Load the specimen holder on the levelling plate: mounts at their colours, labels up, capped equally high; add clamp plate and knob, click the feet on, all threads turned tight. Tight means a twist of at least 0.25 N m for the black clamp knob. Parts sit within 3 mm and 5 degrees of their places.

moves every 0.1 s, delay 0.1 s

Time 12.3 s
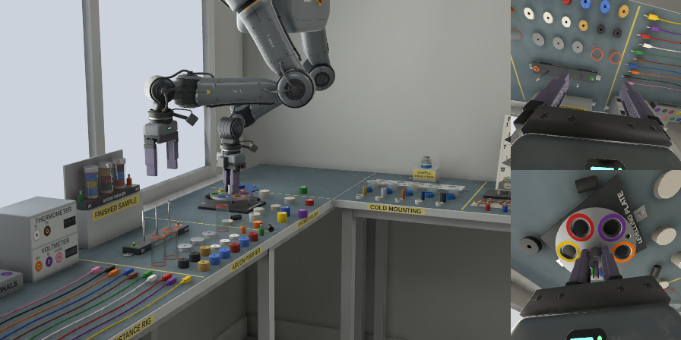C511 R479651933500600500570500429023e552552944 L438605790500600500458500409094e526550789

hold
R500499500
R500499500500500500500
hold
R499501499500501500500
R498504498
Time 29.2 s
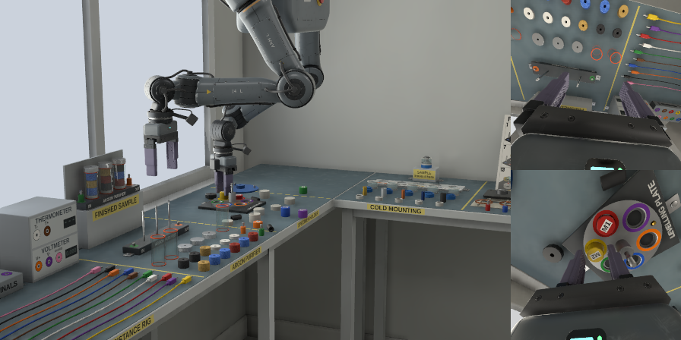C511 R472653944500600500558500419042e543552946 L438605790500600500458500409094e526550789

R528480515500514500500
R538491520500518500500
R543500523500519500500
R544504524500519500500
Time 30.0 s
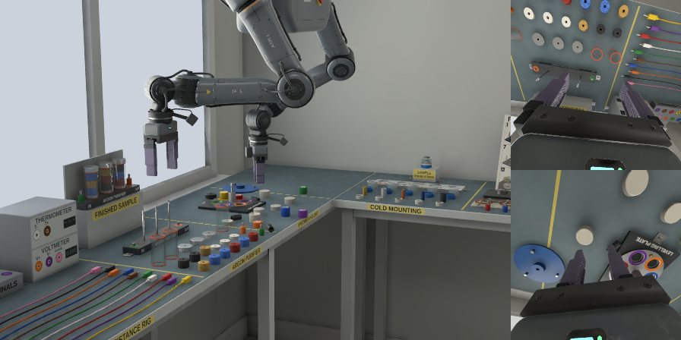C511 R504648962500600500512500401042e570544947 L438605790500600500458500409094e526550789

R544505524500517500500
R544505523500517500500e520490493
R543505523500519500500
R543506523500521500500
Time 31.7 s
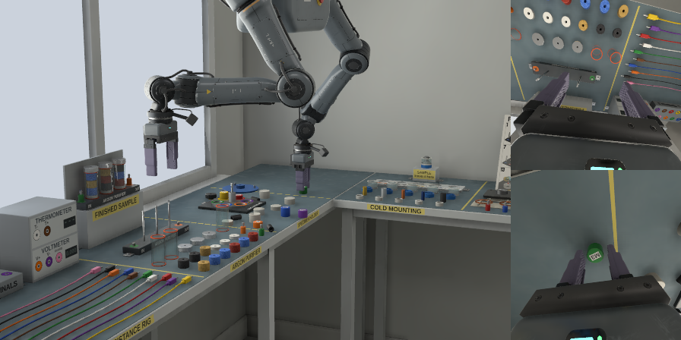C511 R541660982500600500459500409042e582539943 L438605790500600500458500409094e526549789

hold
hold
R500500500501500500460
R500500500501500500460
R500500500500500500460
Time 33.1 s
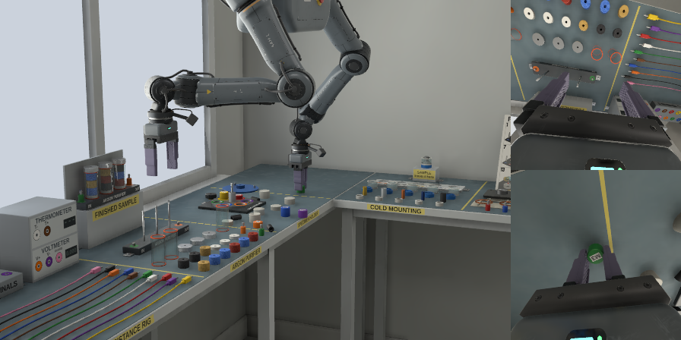C511 R537658979500600500455500411028e582539941 L438605790500600500458500409094e526549789

R458480473499513500500
R457480472499513500500
R457481472500513500500
R456481472500513500500
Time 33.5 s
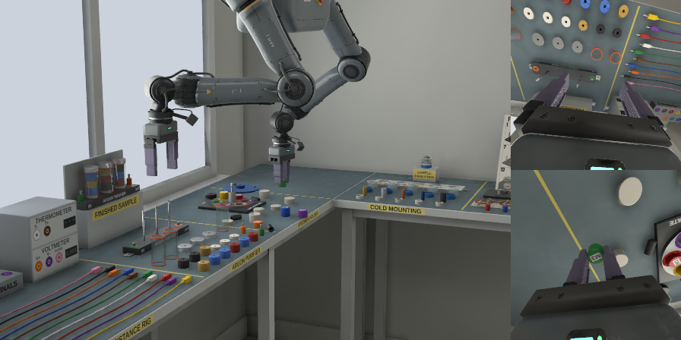C511 R520650967500600500438500421028e580544933 L438605790500600500458500409094e526549789

R457480472500513500500
R457480472500513500500
R457481472500513500500
R457481472500514500500
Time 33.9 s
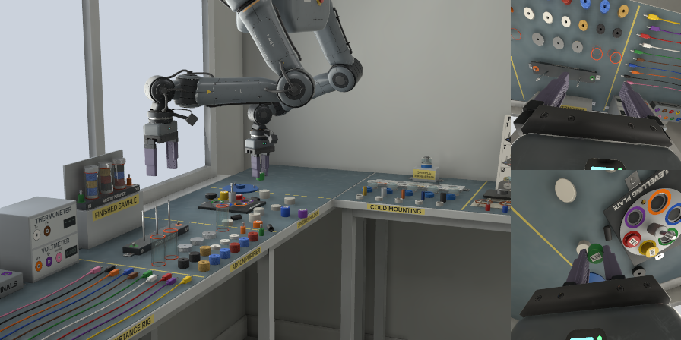C511 R500641955500600500424500435028e571552923 L438605790500600500458500409094e526549789

R457480472500514500500
R457481471500513500500
R457490472500514500500
R459506474500517500500
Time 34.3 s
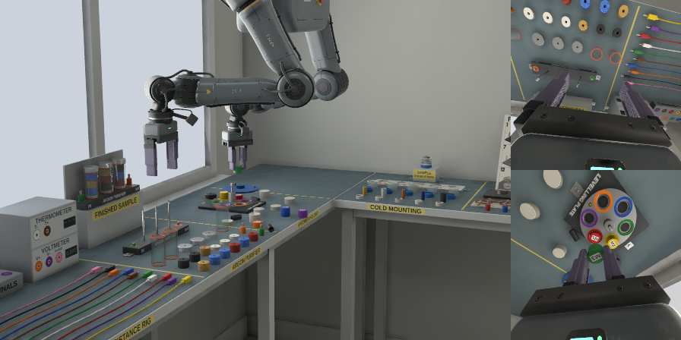C511 R481632942500600500412500453028e557558910 L438605790500600500458500409094e526549789

R468525479500519500500
R480541486500519501500
R491546494500517501500e488500522
R498540499500512501500e489500515
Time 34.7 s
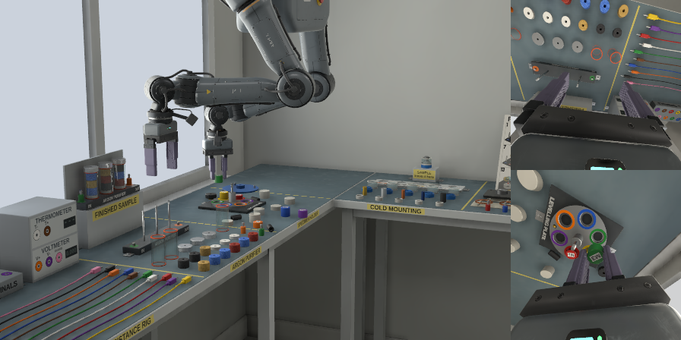C511 R467642933501600500402501479028e549559917 L437605790500600500458500409094e526549789

R500526501500506501500
R501511500500502500500
hold
hold
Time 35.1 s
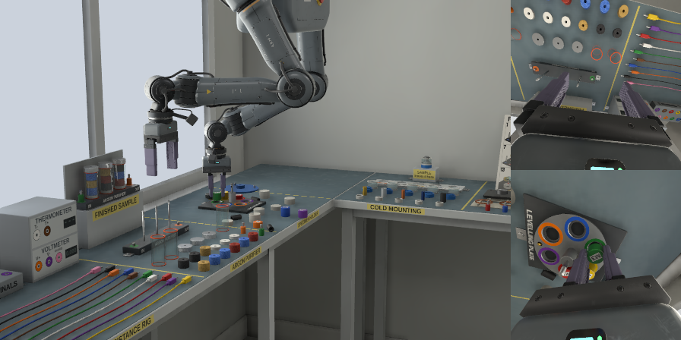C511 R466654932500600500400500491028e545559921 L438605790500600500458500409094e526549789

hold
R500500500
R500501500
R500503501
R500506501
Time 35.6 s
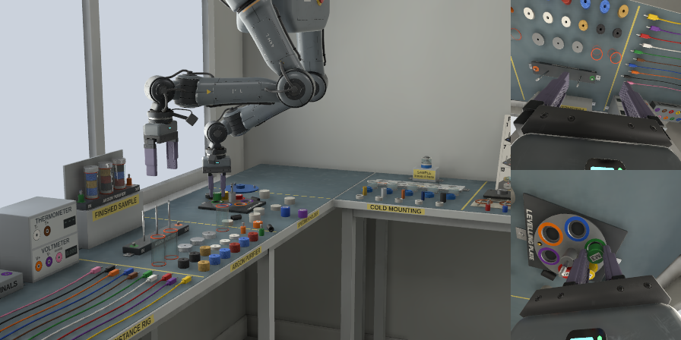C511 R466654932500600500400500491028e545559921 L438605790500600500458500409094e526549789

R500510501
R501509500
hold
R500501500
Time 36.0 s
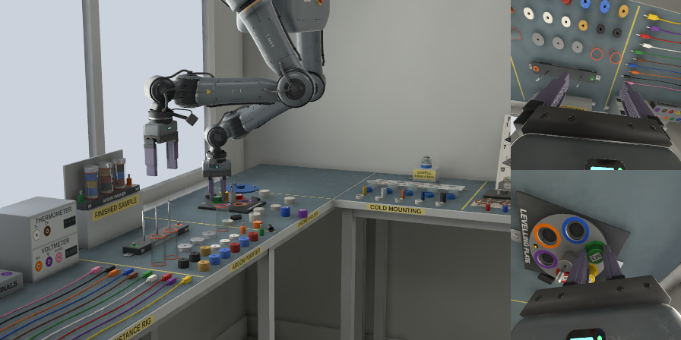C511 R466657933500600500400500491028e544559922 L438605790500600500458500409094e526549789

hold
hold
R500500500500500500514
hold
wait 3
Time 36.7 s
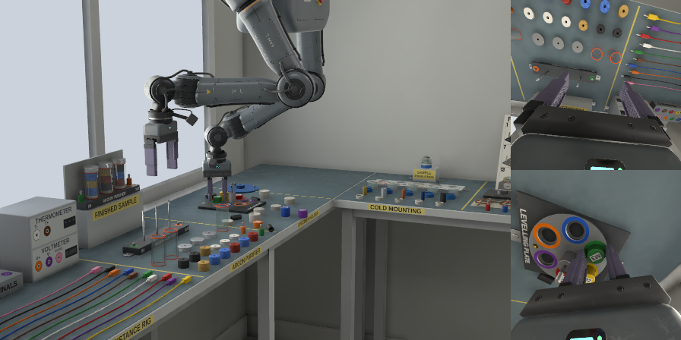C511 R466657933500600500400500491042e544559922 L438605790500600500458500409094e526549789

hold
R499492500
R499476499
R501462498
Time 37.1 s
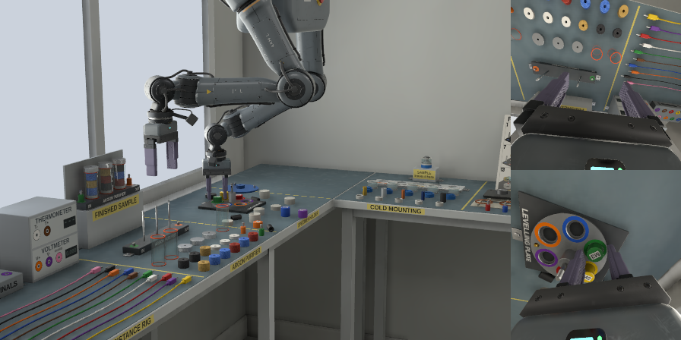C511 R466654933500600500400500491042e544559922 L438605790500600500458500409094e526549789

R503453498500499500500
R514462493500496500500
R532485483500491500500
R545503475500487499500e542489507
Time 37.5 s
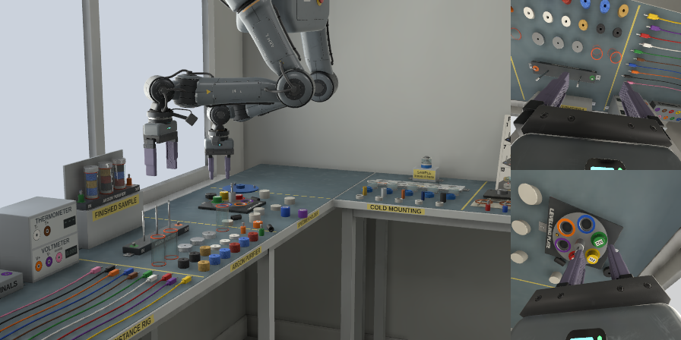C511 R473638929500600500401500484042e557558913 L437605790500600500458500409094e526549789

R547511473500487499500e542485519
R545513474500488500500e538482524
R546514473499488500500e534480527
R546514473499489500500
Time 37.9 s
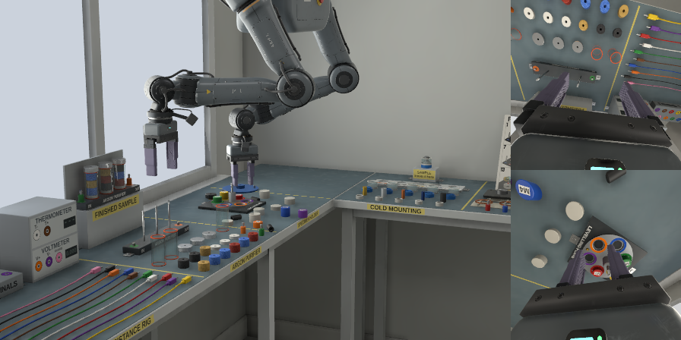C511 R491642918500600501406500467042e570553921 L438605790500600500458500409094e526549789

R545514473500489500500
R545514473500488500500
R545515473500486500500
R540515477500488500500
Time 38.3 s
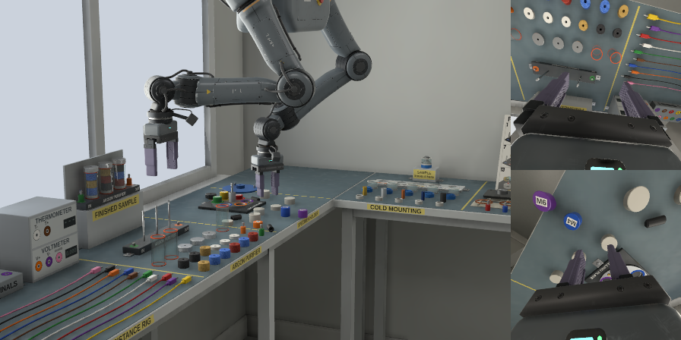C511 R511649906500600500413500450042e580544934 L438605790500600500458500409094e526549789

R530514483500493500500
R518511490499497500500
R507505496
hold
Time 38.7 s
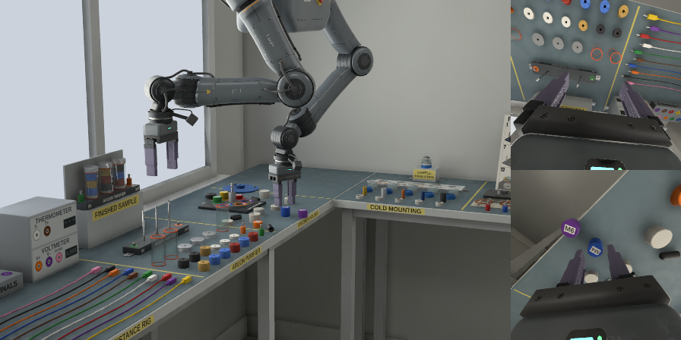C511 R523654900500600500418500442042e582541938 L438605790500600500458500409094e526549789

hold
R500507499
R500513498e493506498
R499513499
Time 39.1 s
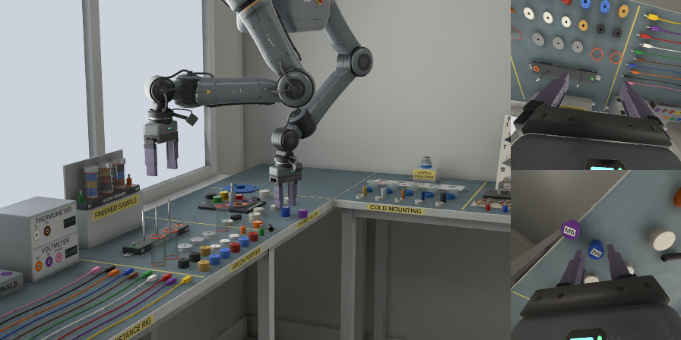C511 R523656900500600500418500442042e581542937 L438605790500600500458500409094e526549789

R499510501
R501505500
hold
R500500500
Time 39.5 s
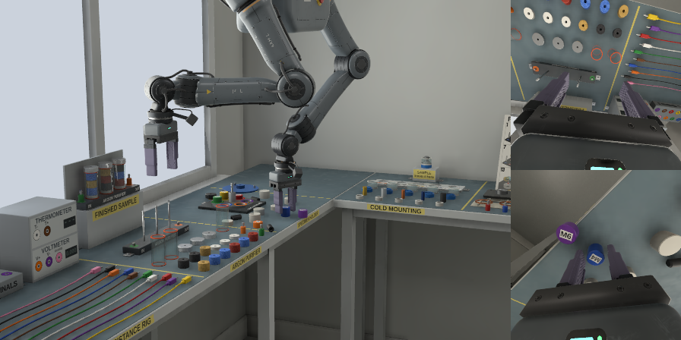C511 R523660899500600500418500442042e579544936 L438605790500600500458500409094e526549789

hold
R500500500500500500460
R500500500500500500460
R500500500500500500460
R500500500500500500462
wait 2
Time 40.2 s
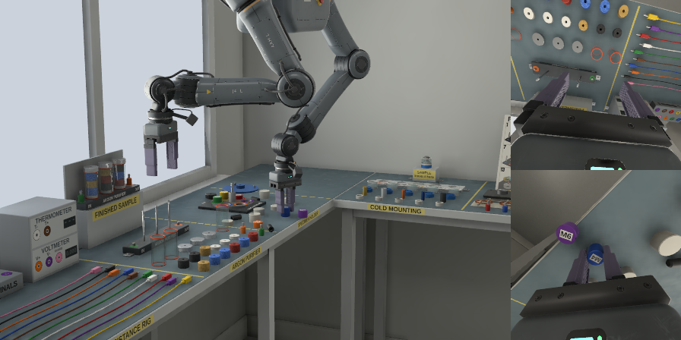C511 R523660899500600500418500442028e579544936 L438605790500600500458500409094e526549789

R499498500500499500500
R496487502500497500500
R489476505500495500500
R475478512500490500500
R460487519500486500500
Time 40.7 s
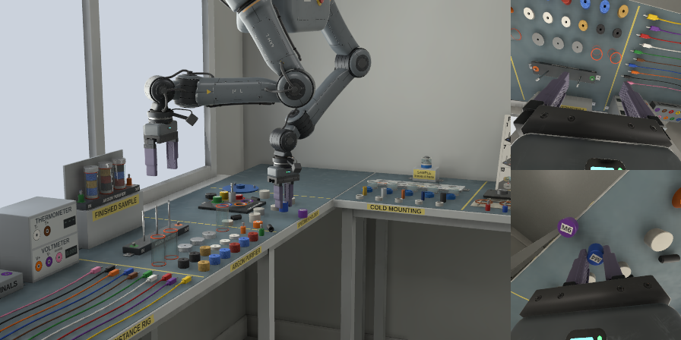C511 R520654900500600500421500439028e580542938 L438605790500600500458500409094e526549789

R452494522500486500500
R452498522500487499500
R453500521500487500500e467517497
R452501522500487500500
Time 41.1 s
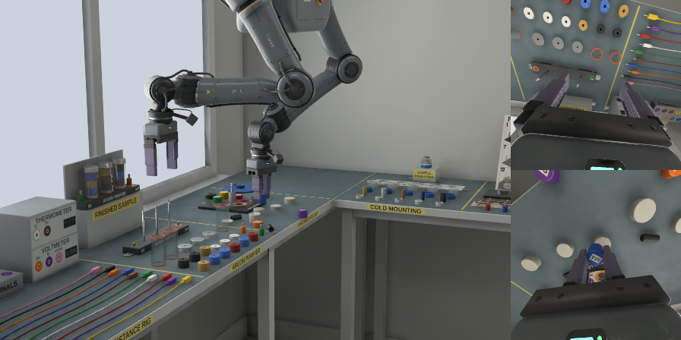C511 R501651909500600500436500424028e571548938 L438605790500600500458500409094e526549789

R452501523500486500500
R455502520500486500500
R464504517500489500500
R474506512500494500500
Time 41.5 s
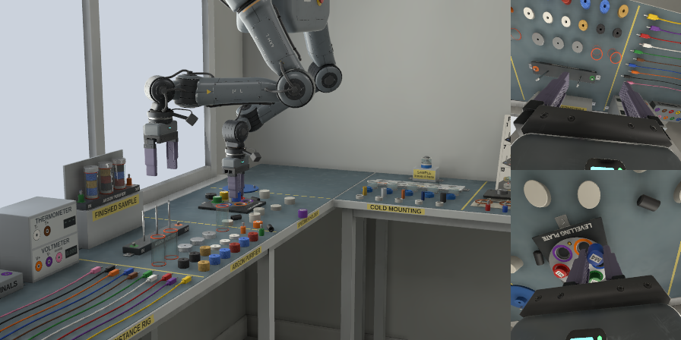C511 R481651919500600500453500412028e555554938 L438605790500600500458500409094e526549789

R488504506
R497501501
hold
hold
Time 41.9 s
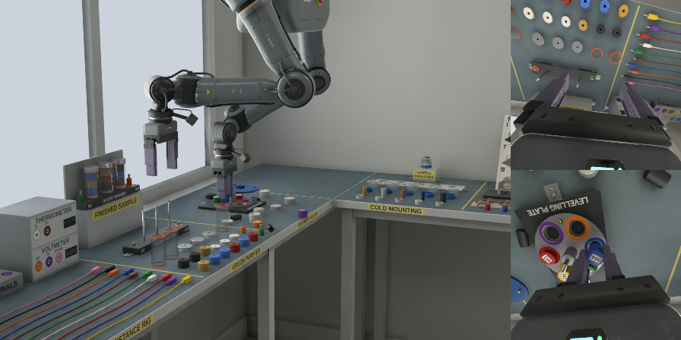C511 R473653922500600500458500409028e548555938 L438605790500600500458500409094e526549789

R500503500
R500506501
R500508500
R500510500
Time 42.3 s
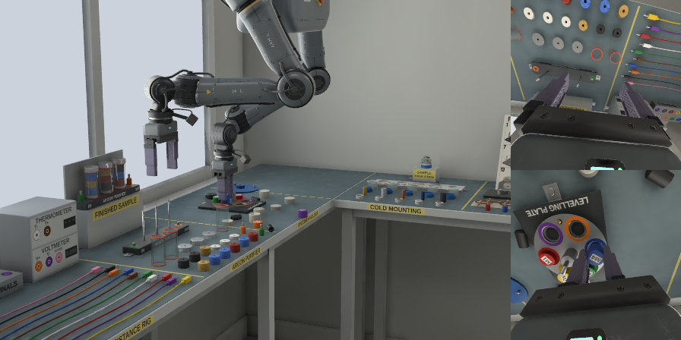C511 R473654922500600500458500409028e547555938 L438605790500600500458500409094e526549789

hold
R500502500
hold
hold
R500501500500500500514
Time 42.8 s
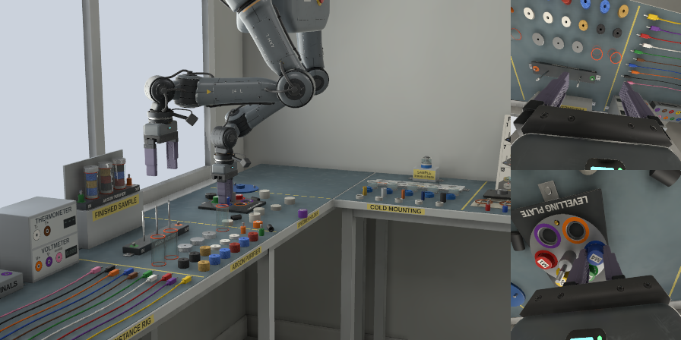C511 R473657922500600500458500409028e546555938 L438605790500600500458500409094e526549789

hold
hold
hold
hold
hold
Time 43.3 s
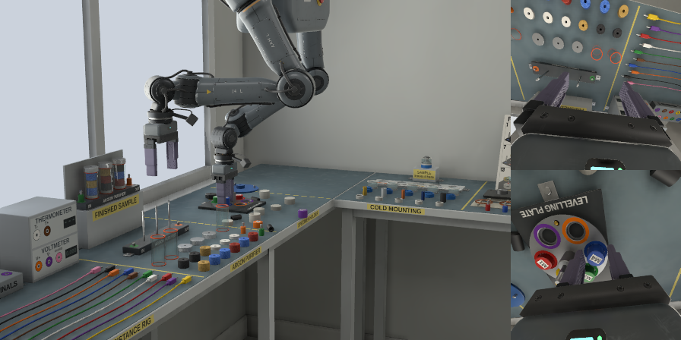C511 R473657922500600500458500409042e546555938 L438605790500600500458500409094e526549789

R500491500
R500476500
R505471491500505500500e515499495
R513478474500513500500
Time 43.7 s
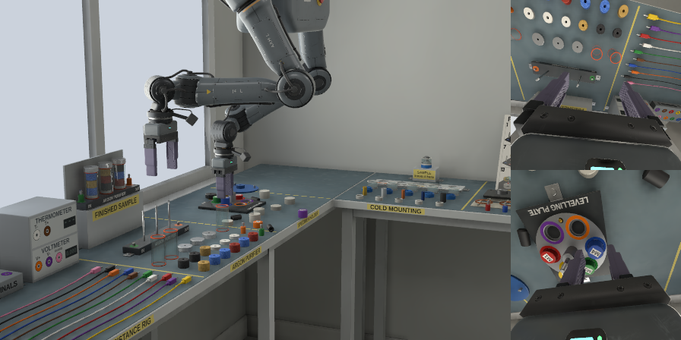C511 R473650922500600500457500410042e548555938 L438605790500600500458500409094e526549789

R519490460500519500500
R522501452500521500500
R522506451500521500500
R522508452500520500500
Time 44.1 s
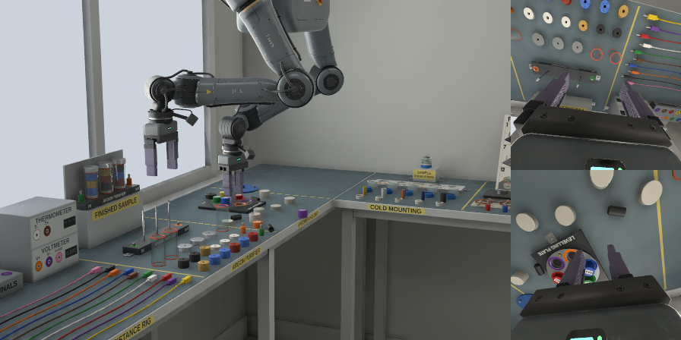C511 R482647904500600500433500425042e557555931 L438605790500600500458500409094e526549789

R523508452500520500500
R523508452500520500500e500502494
R523509451500521500500
R522509453500523500500
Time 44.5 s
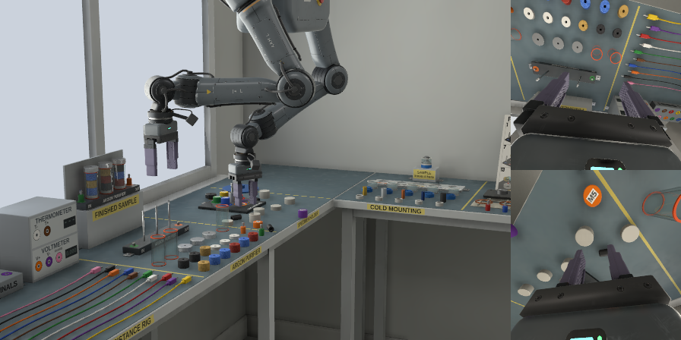C511 R492651883500600500414500450042e560555928 L438605790500600500458500409094e526549789

R519509458500520501500
R514510469500512501500
R508508482500506500500
R503504493
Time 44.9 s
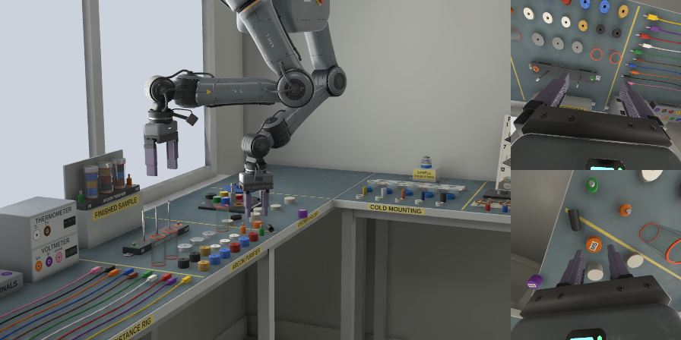C511 R500655866500600500404500473042e558557920 L438605790500600500458500409094e526549789

hold
hold
R501506501
R502512501
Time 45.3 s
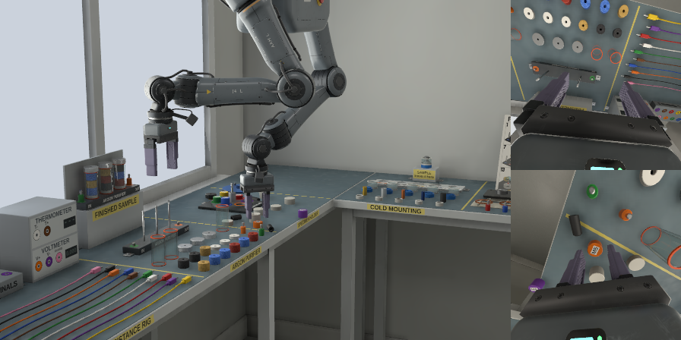C511 R500656865500600500404500474042e558557919 L438605790500600500458500409094e526549789

R501513500
R500510501
R499505500
hold
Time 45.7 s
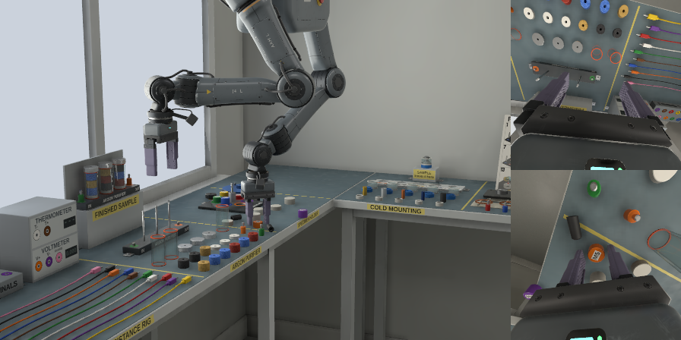C511 R501661866500600500404500473042e557558917 L438605790500600500458500409094e526549789

R500500500
hold
R500500501500500500460
R500500500500500500460
R500500500500500500460
R500500500500500500462
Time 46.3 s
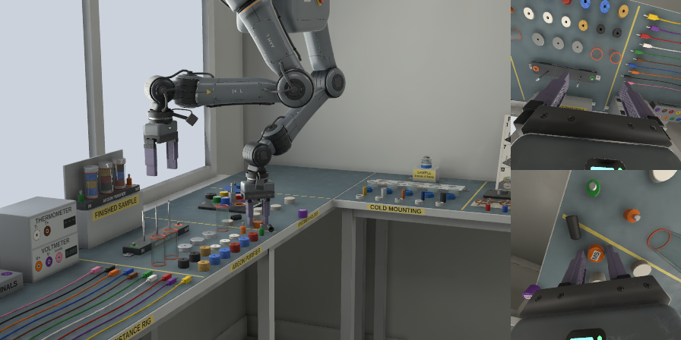C511 R501661866500600500404500473028e557558917 L438605790500600500458500409094e526549789

hold
hold
R500498500
R500486501500498500500
R499475504500494500500e503497518
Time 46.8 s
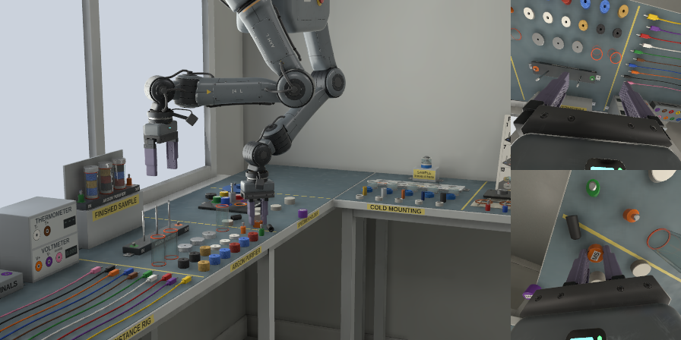C511 R501660866500600500404500473028e557558917 L438605790500600500458500409094e526549789

R496478515500484500500
R493487527500474500500
R492493531500470500500
R492496532500468500500
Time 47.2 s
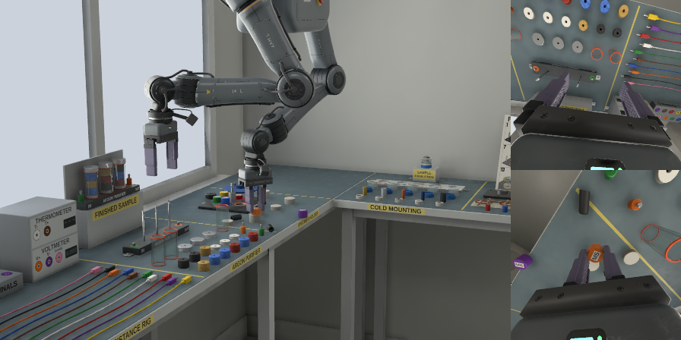C511 R499652874500600500416500447028e558556927 L438605790500600500458500409094e526550789

R491498534500467500500
R491499537500466499500
R490499539500467499500e491493524
R490499539500467500500
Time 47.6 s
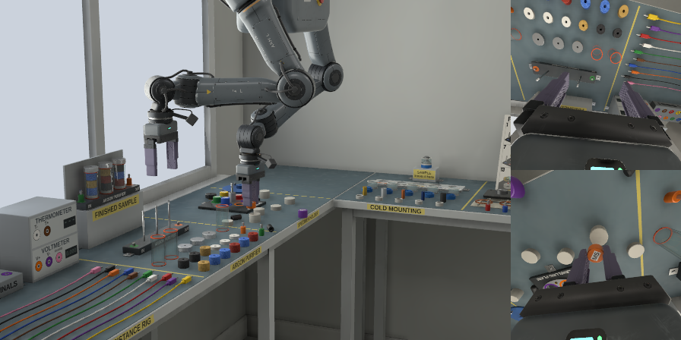C511 R495651889500600500453500412028e557553937 L438605790500600500458500409094e526550789

R490499540500467500500
R491499539500467499500
R490499537500467499500
R491500534500467500500
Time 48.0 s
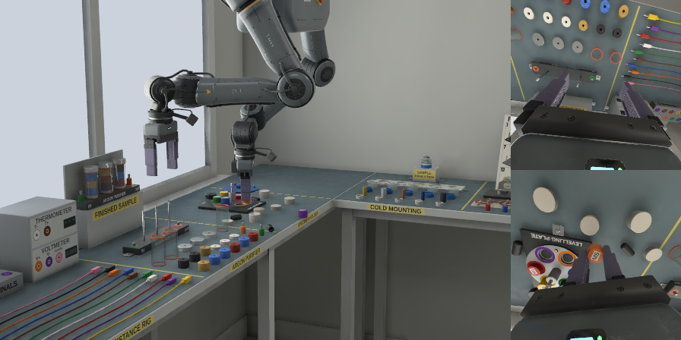C511 R490650907500600500503500400028e551549949 L438605790500600500458500409094e526549789

R493502530500467500500
R494503526500469500500
R494508522500476500500
R496512517500484500500
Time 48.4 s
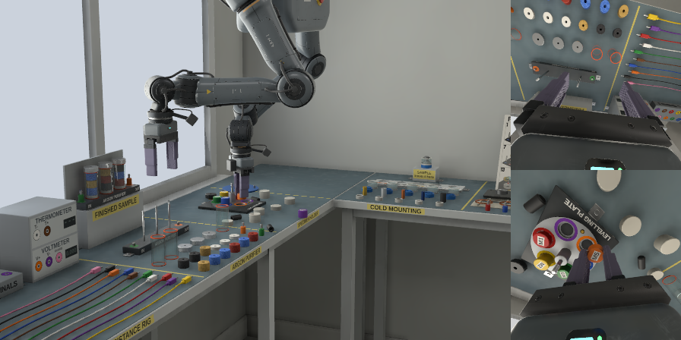C511 R487652921500600500552500414028e543544960 L438605790500600500458500409094e526549789

R498508509500492500500
R499502503
hold
hold
R500503499
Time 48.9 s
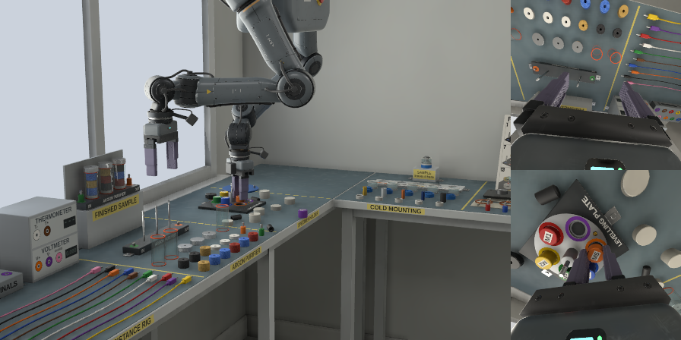C511 R486654923500600500558500418028e542543960 L438605790500600500458500409094e526549789

R500505499
R500508499
R500510499
R499507499
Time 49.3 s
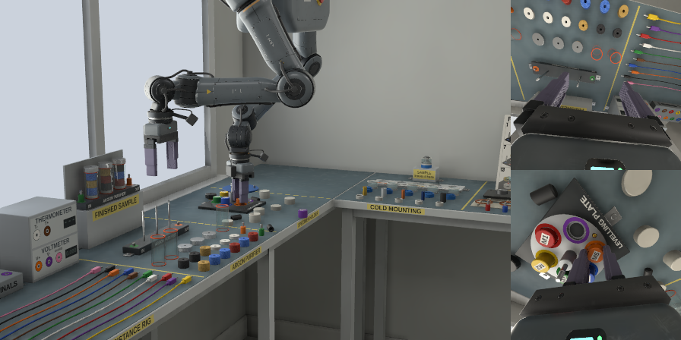C511 R486657923500600500558500418028e541544959 L438605790500600500458500409094e526549789

hold
hold
R500500500500500500514
hold
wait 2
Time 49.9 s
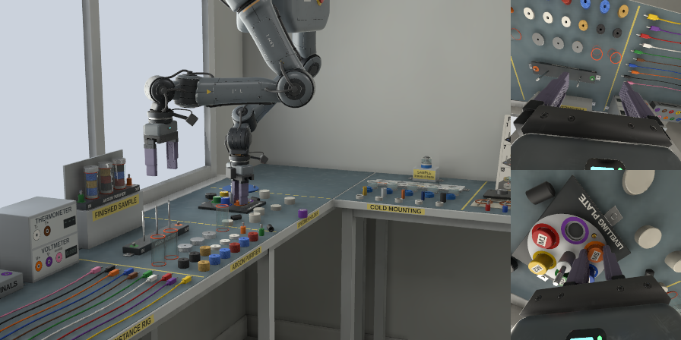C511 R486658923500600500558500418028e541545959 L438605790500600500458500409094e526549789

hold
hold
R502494499500502500500
R504482498500506500500e507494507
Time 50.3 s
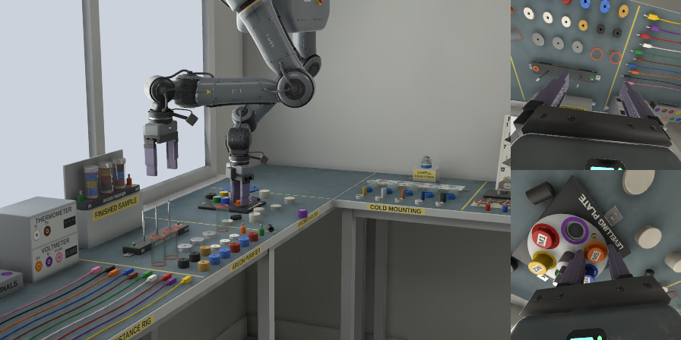C511 R486657923500600500557500418042e541544959 L437605790500600500458500409094e526549789

R514478493500512500500
R527484486500520500500
R538494479500525500500
R542500477500525500500
